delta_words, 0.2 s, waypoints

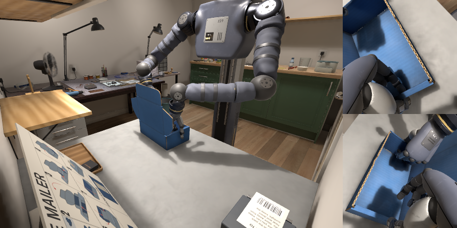R -92 332 827, -9 99 7, 53 11 -84, 21, tips 15 21 124, 15 72 125, 7 44 74, -10 40 65, -21 39 59. L 37 401 688, 32 91 -25, 63 -40 -66, 1, tips 17 -33 123, 17 -52 121, 6 -45 63, -10 -43 56, -22 -42 51. Base. Camera 440, 0 39 92, 100 0 0

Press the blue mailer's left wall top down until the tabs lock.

R right 16 up 4 near 8 tipnear 6 cw 5 tipright 3t501499501i500500500m500500500r500500500l500500500 L right 2 down 6 near 1 tipnear 1 tipright 2 close 1t503468485i504519490m500500501r500500500l501501501
